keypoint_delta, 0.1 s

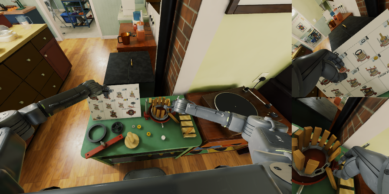R 186 640 392, -8 100 -2, 26 4 97, 11, tips 13 23 104, 13 56 105, 6 36 62, -8 34 56, -18 33 50. L -263 560 458, 5 100 2, 16 1 -99, 20, tips 12 -23 105, 20 -55 106, 5 -56 105, -8 -33 56, -18 -33 50. Base. Head -6 52. Camera 787, 0 78 62, 100 0 0

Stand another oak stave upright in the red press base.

R496521495504502515508499504t500500500i500500500m500500500r500500499l499501499 L500500500501500495499500504t500500500i500501500m500500500l500500500
